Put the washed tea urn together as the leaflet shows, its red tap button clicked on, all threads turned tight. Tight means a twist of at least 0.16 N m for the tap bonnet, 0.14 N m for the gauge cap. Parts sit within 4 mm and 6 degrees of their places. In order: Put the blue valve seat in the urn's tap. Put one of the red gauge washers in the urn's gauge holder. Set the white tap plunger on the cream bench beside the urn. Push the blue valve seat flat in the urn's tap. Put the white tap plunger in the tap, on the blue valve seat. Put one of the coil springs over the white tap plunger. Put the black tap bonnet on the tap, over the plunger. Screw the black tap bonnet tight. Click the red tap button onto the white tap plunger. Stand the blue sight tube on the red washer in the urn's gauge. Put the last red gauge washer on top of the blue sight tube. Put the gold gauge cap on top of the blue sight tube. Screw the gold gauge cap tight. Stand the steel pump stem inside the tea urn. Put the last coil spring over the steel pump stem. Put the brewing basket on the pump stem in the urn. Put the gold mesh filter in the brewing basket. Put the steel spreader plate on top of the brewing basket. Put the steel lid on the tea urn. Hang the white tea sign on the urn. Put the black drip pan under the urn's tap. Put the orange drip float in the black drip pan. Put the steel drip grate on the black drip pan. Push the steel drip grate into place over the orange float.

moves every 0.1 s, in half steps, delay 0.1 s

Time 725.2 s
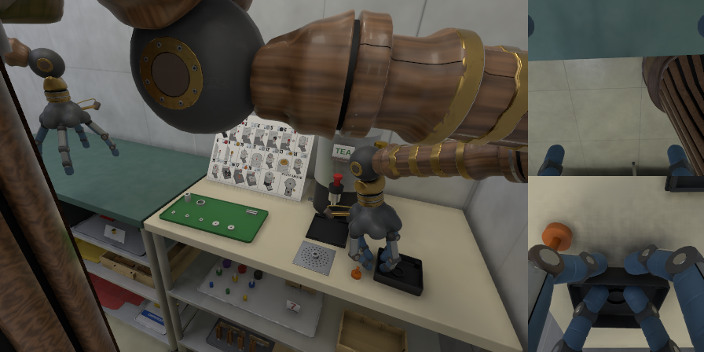C528 R581631379525596489591481538032t500474679i525500678m500526679r474500679e597515301 L349590451500600501594500533195t500610679i610500679m500390679r390500679e272476395

hold
Rt500503500i498500500m500498500r503500500
Rt500505500i496500500m500496500r505500500
Rt500505500r505500500
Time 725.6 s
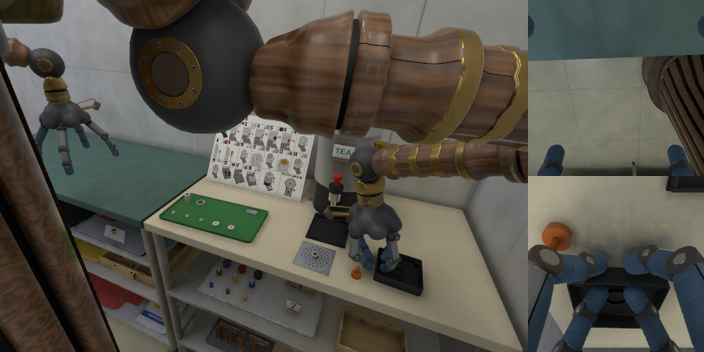C528 R580631379525596489591481538030t500475679i525500679m500525679r475500679e597515301 L349590451500600501594500533195t500610679i610500679m500390679r390500679e272476395

Rt500505500i496500500m500495500r506500500
Rt500505500i496500500m500495500r506500500
Rt500505500i496500500m500495500r506500500
Rt500505500i495500500m500495500r506500499
